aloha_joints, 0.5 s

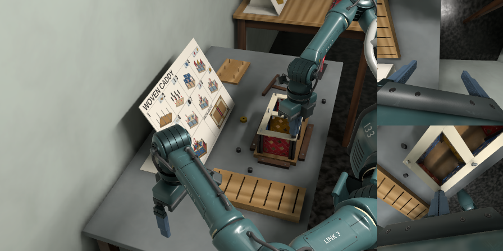R joints 124 29 -112 122 -67 71 103, 339 -79 130, 1 0 -100, -32 -95 -1, 0. L joints 130 70 -113 98 105 -103 27, 417 398 215, 0 0 -100, 0 100 0, 110. Torso joints 279. Base. Camera 31 855 954, 46 -62 -63, -83 -55 -8
[2.271, 1.219, -1.966, 1.707, 1.837, -1.804, 0.472, 1.00, 2.166, 0.505, -1.961, 2.136, -1.172, 1.245, 1.792, 0.00, 0.279, 0.000, 0.000, 0.000]

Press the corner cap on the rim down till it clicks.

[2.268, 1.220, -1.967, 1.708, 1.836, -1.801, 0.472, 1.00, 2.192, 0.509, -1.906, 2.062, -1.098, 1.324, 1.689, 0.28, 0.280, 0.000, 0.000, 0.000]
